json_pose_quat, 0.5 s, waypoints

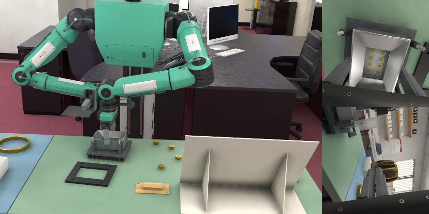R 301 -170 125, 100 0 0, 0 1 100, 4. L 484 -6 75, -4 3 -100, 100 -1 -4, 89. Base. Camera 2004 375 805, -93 -11 -35, -13 99 4
{"right": {"position": [0.301, -0.170, 0.125], "rotation": [0.500, 0.499, 0.502, 0.499], "gripper": 0.004}, "left": {"position": [0.484, -0.006, 0.075], "rotation": [0.024, -0.709, -0.705, 0.002], "gripper": 0.089}, "base": [0.000, 0.000, 0.000]}

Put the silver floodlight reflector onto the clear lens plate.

{"right": {"rotation": [0.500, 0.499, 0.501, 0.499], "gripper": 0.000}, "left": {"position": [0.484, -0.007, 0.071], "rotation": [0.007, -0.709, -0.705, 0.003], "gripper": 0.079}}
